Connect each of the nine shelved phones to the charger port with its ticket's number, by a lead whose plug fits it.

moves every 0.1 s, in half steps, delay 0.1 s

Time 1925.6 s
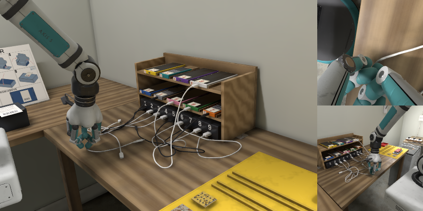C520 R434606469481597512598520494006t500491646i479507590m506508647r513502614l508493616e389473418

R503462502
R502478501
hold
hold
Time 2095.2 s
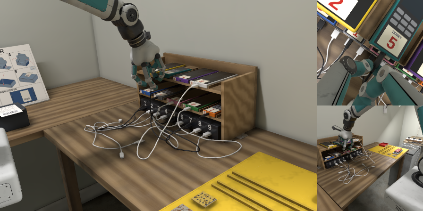C520 R493570519535589529541514410027t500495645i480507593m506508647r471539646l454485647e402479433

R497496496t500492503m497496499
Rt500490504m495495499
Rt500496501m494496498
Rt500503499m495498498
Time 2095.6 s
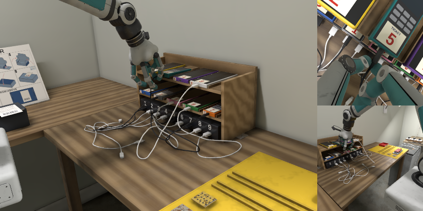C520 R492570518536589528542512410030t500486649i480507593m504505647r471539646l454485647e402479433

Rt500505498m497500497
Rt500505498m502504499
R499498497t500507496m507506501
Rt500508496m509504501
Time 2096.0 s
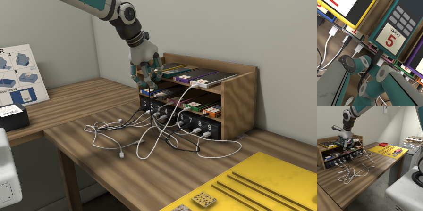C520 R492570518536589528542512410028t500491647i480507593m502507646r471539646l454485647e402479433

Rt500508496m509501501
Rt500505497m501497500
Rt500502499m496493499
Rt500498500m493493498
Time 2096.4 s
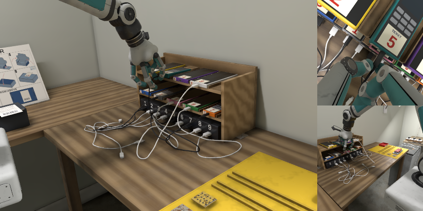C520 R492570518536589528542512410029t500495645i480507593m510510648r471539646l454485647e402479433

R499498497t500496502m492493498
R499500497t500494503m490493497
R501502498t500494503m491493496
Rm494495495
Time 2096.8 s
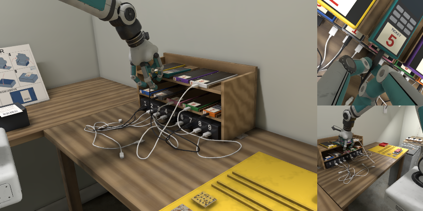C520 R492570518536589528542512410027t500490648i480507593m501505647r471539646l454485647e402479433

hold
Rt500504498m510505502
Rt500505498m513503502
Rm514502501
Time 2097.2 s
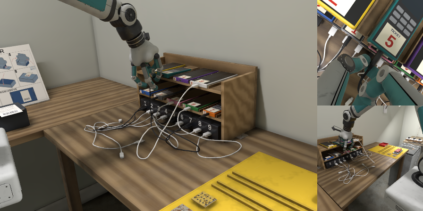C520 R493571518536589528542512410027t500488648i480507593m499503644r471539646l454485647e402479434

Rt500503499m514504502
Rm509506503
Rm501506504
Rm488501500
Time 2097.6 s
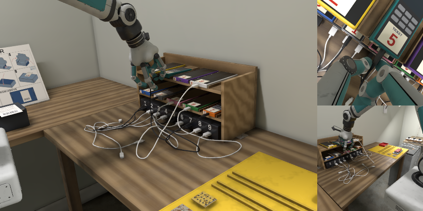C520 R493570518536589528542512410034t500492647i480507593m516509648r471539646l454485647e402479434

Rt500486499m499511499
Rm503510500
Rt500486498m506508500
Rt500486500m503503499
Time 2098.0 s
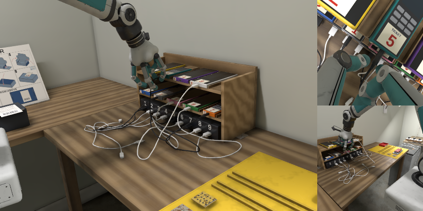C520 R493570518536589528542512410041t500483646i480507593m511517648r471539646l454485647e402479434

Rt500491501
Rt500496501
Rt500500501
hold
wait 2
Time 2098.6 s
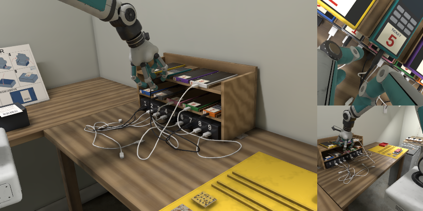C520 R493570518536589528542512410052t500471647i480507593m514520647r471539646l454485647e402479434

R499486497
R501474498
R501470498
R501474498
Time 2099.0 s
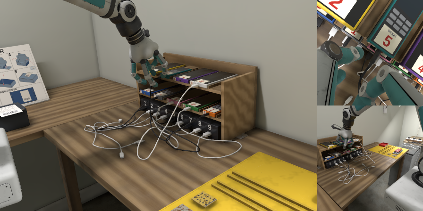C520 R493567518536589528542512410052t500471647i480507593m514520647r471539646l454485647e402478433

R498482499
hold
R499498497
hold
R499498497501500498500
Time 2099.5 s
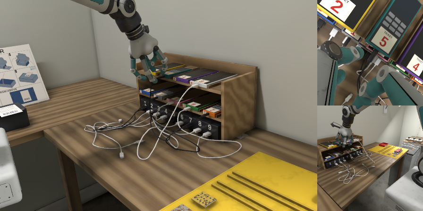C520 R493564519536589528542512410052t500471647i480507593m514520647r471539646l454485647e401478432

R489496496500500496500
R475494495499502493500
R460492494500502491500
R449494492499502490500
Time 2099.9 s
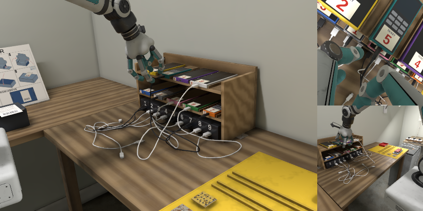C520 R489564518539588527541510409052t500471647i480507593m514520647r471539646l454485647e399477431

R444500494497504489500
R442508497497504489500
R441514499499504490500
R444516498499502490500
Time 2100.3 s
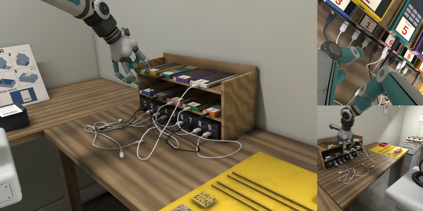C520 R477565518547585525540505408052t500471647i480507593m514520647r471539646l454485647e391475427

R453514499499502493500
R466510499498502495500
R483504497
hold
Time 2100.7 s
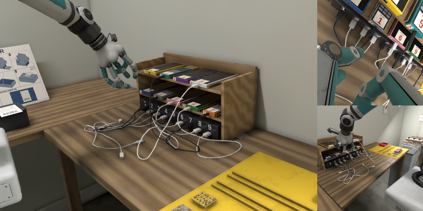C520 R468568518552582523538502408052t500471647i480507593m514520647r471539646l454485647e387474424

hold
hold
R500512500
R502530501501498503500
R503546502501496503500
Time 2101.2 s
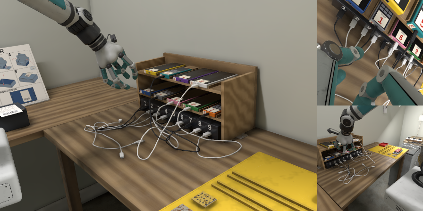C520 R468570518552582523539502408052t500471647i480507593m514520647r471539646l454485647e388474426

R508554502502494501500
R518550505
R528538511501498503500
R535526515502498505500
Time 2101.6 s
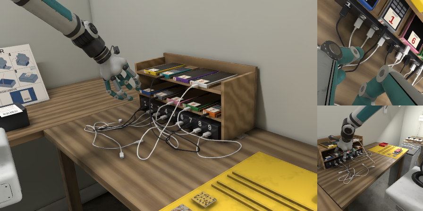C520 R471581520550583525541503409052t500471647i480507593m514520647r471539646l454485647e393476432

R539522517503496504500
R539520517503498504500
R535520515501498503500
R530518512
